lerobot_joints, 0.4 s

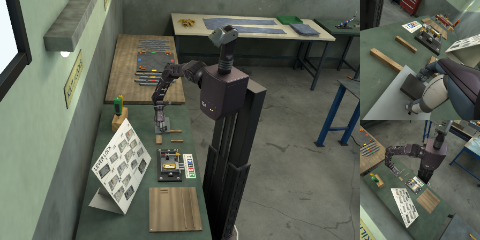R joints -25 69 -50 54 -6 56 30, 77 -448 13, -10 10 -99, 52 85 3, 50, tips 13 8 105, 20 71 105, 5 70 105, -8 34 55, -18 33 50. Torso joints 927. Base. Camera 1017 941 1270, -50 -64 -58, -82 57 7
{"j1.pos": -25.2, "j2.pos": 69.0, "j3.pos": -50.3, "j4.pos": 54.0, "j5.pos": -5.5, "j6.pos": 56.0, "j7.pos": 29.7, "grip.pos": 62, "thumb_x.pos": 13.1, "thumb_y.pos": 7.6, "thumb_z.pos": 104.5, "index_x.pos": 20.0, "index_y.pos": 70.6, "index_z.pos": 105.4, "middle_x.pos": 5.4, "middle_y.pos": 70.2, "middle_z.pos": 105.5, "ring_x.pos": -8.1, "ring_y.pos": 34.1, "ring_z.pos": 55.3, "little_x.pos": -17.7, "little_y.pos": 32.9, "little_z.pos": 50.0, "t1.pos": 927.0, "forward.pos": 0.0, "left.pos": 0.0, "turn_left.pos": 0.0}

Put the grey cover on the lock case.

{"j1.pos": -25.2, "j2.pos": 68.6, "j3.pos": -50.3, "j4.pos": 53.7, "j5.pos": -5.6, "j6.pos": 56.2, "j7.pos": 29.5, "grip.pos": 50, "thumb_x.pos": 12.8, "thumb_y.pos": 13.6, "thumb_z.pos": 104.5, "index_x.pos": 20.0, "index_y.pos": 65.6, "index_z.pos": 105.4, "middle_x.pos": 5.4, "middle_y.pos": 65.2, "middle_z.pos": 105.5, "ring_x.pos": -8.1, "ring_y.pos": 34.0, "ring_z.pos": 55.3, "little_x.pos": -17.3, "little_y.pos": 33.0, "little_z.pos": 49.6, "t1.pos": 926.7, "forward.pos": 0.0, "left.pos": 0.1, "turn_left.pos": 0.0}
